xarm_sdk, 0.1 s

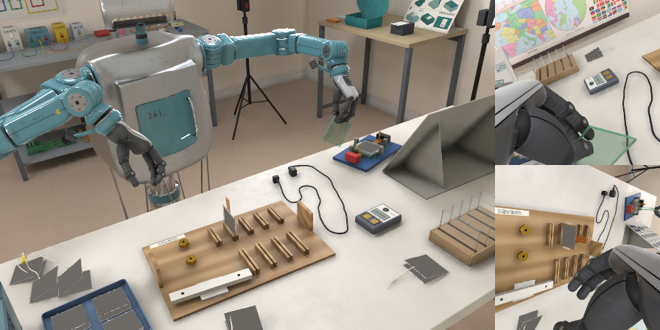R 498 -276 272, 69 -20 -69, -11 92 -37, 40, tips 15 20 124, 24 75 125, 6 75 125. L 492 412 193, -5 -32 -95, -100 5 4, 0, tips 15 -40 124, 25 -52 125, 6 -53 125. Base. Camera 1311 -622 785, -68 54 -50, 65 76 -6
right.set_servo_cartesian([498.1, -275.5, 272.1, -151.7, 38.1, -154.8])
right.set_gripper_position(355)
right.move_thumb(15.1, 19.5, 124.5)
right.move_index(23.8, 74.5, 125.5)
right.move_middle(6.5, 74.7, 125.4)
left.set_servo_cartesian([491.7, 412.4, 192.8, 177.7, -18.6, -92.1])
left.set_gripper_position(0)
left.move_thumb(14.9, -39.7, 123.7)
left.move_index(24.6, -52.3, 125.0)
left.move_middle(6.1, -52.6, 125.0)
base.move(0.0, 0.0, 0.0)

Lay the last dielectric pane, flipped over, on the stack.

right.move_thumb(15.3, 19.6, 124.5)
right.move_index(23.8, 73.9, 125.4)
right.move_middle(6.5, 74.1, 125.3)
left.set_servo_cartesian([493.4, 416.5, 191.9, 174.3, -23.4, -82.9])
left.move_thumb(15.4, -55.8, 117.5)
left.move_index(22.6, -45.6, 122.3)
left.move_middle(5.4, -43.7, 120.2)
base.move(0.1, 0.1, 0.0)
